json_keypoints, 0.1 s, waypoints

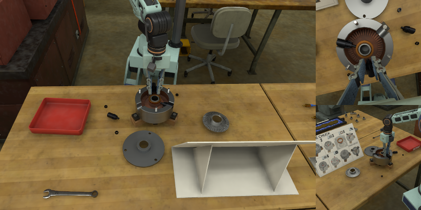R 434 90 989, 1 0 -100, 24 -97 0, 21. Base. Camera 1079 175 1583, -68 -7 -73, -16 99 6
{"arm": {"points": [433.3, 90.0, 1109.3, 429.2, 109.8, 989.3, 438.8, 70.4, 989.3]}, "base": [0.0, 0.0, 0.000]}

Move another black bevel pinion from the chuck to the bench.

{"arm": {"points": [434.7, 89.7, 1126.5, 431.9, 99.7, 1006.6, 436.8, 80.3, 1006.5]}}
